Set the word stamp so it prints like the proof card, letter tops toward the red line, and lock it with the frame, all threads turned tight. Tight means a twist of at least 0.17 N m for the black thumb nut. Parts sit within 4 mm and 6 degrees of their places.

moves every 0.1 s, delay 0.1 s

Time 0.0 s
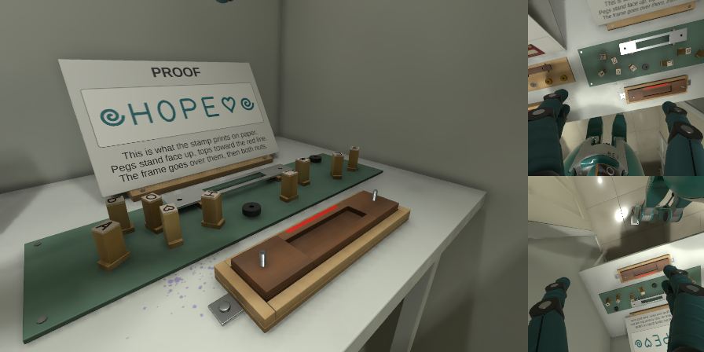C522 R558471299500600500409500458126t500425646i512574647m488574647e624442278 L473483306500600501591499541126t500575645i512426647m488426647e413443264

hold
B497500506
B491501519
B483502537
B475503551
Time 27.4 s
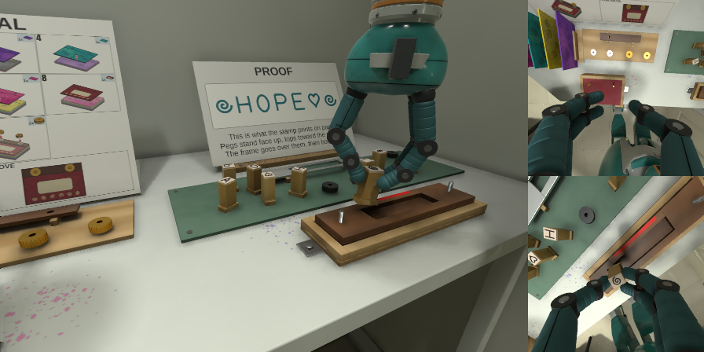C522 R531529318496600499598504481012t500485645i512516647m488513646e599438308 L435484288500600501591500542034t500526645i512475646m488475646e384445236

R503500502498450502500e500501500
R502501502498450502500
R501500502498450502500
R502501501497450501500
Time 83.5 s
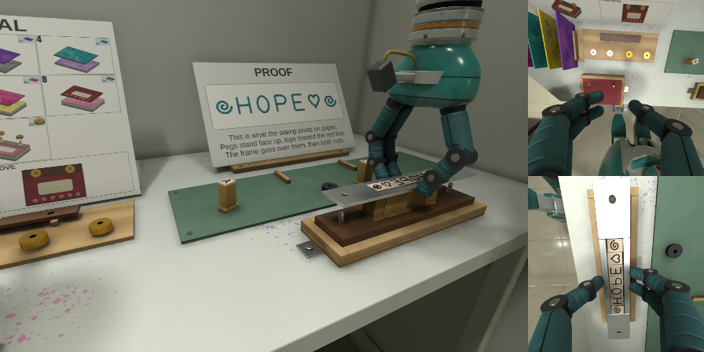C522 R544533324497600499457499590034t500475645i512526647m488526647e611445302 L435484288500600501591500542034t500526645i512475646m488475646e384445236

R500508500
R500507500
R500507501
R500506501
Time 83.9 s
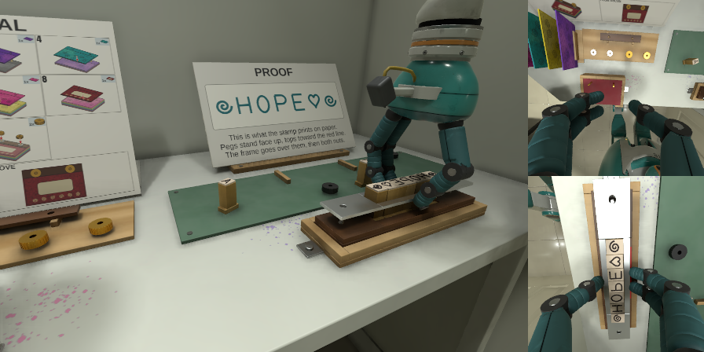C522 R544537324496600500457498590034t500475645i512526647m488526647e611446302 L435484288500600501591500542034t500526645i512475646m488475646e384445236

R500505500
R500504500
R500503500
hold
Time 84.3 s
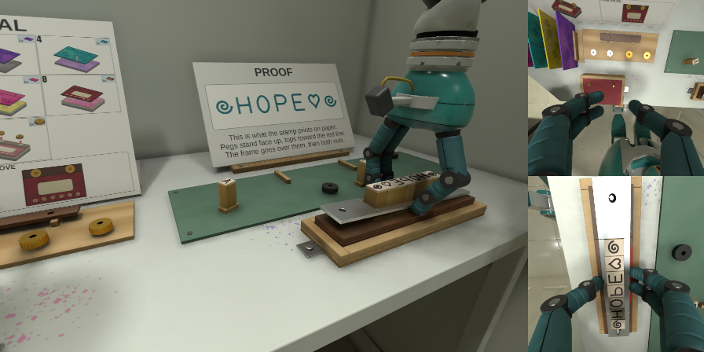C522 R544539324496600500457498590034t500475645i512526647m488525646e610447303 L435484288500600501591500542034t500526645i512475646m488475646e384445236

hold
Rt500504499i500497499m500497499
R500499500t500501500i500500501m500499500
Rt500499500i500502500m500502500
R500497500t500497500i500503500m500503500
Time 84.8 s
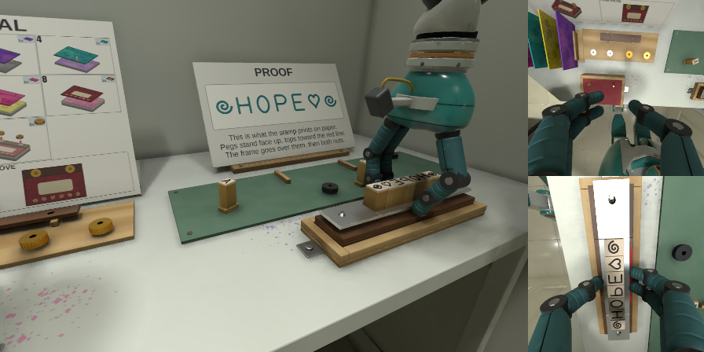C522 R544539324496600500457498590035t500474645i512526647m488526646e610447303 L435484288500600501591500542034t500526645i512475646m488475646e384445236

R500489500t500496500i500504500m500504500
R499479500500502500500t500496500i500504500
R497469503500510500500t500497500
R494463507499521500500t500498500m500502500e499489496
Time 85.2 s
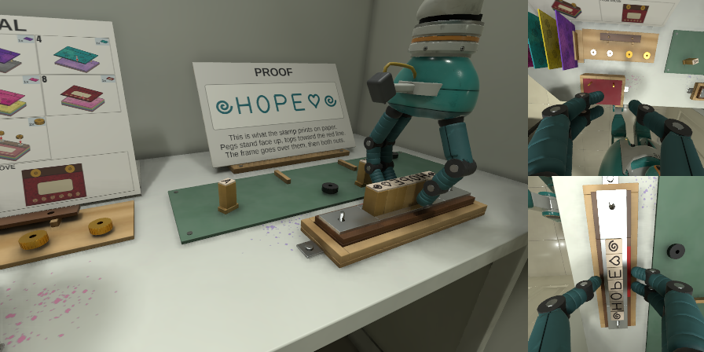C522 R544534324496600500458498591042t500470645i512530647m488529647e611446301 L435484288500600501591500542034t500526645i512475646m488475646e384445236

R488470515499534499500e489489506
R481481521499543499500t500499500m500501500e480491515
R478491525499547499500e475493519
R477497527500548499500e471493520
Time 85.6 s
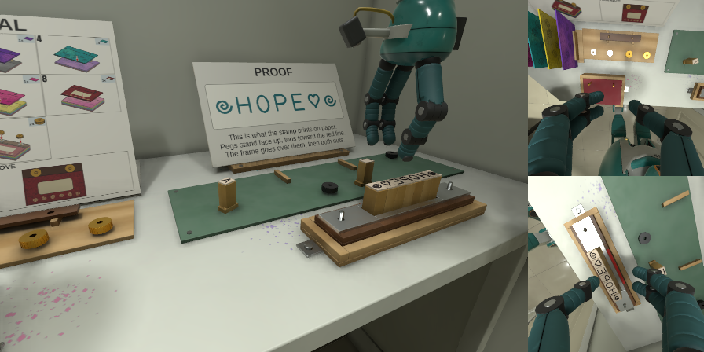C522 R539522330497600500503500600046t500469645i512531647m488531647e607442303 L435484288500600501591500542034t500526645i512475646m488475646e384445236

R477505525500548499500
R478510524500547500500
R484516518499542500500
R490518512500535500500
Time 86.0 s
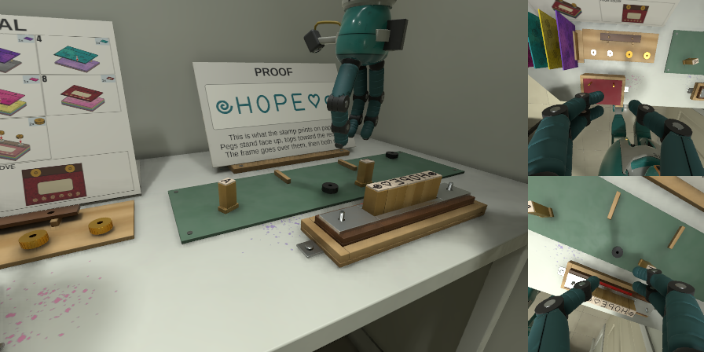C522 R529523341499600500568500573046t500468645i512531647m488531647e594440312 L435484288500600501591500542034t500526645i512475646m488475646e384445236

R495517506500524501500e490503506
R498513502500514501500
R499507501501506500500
hold
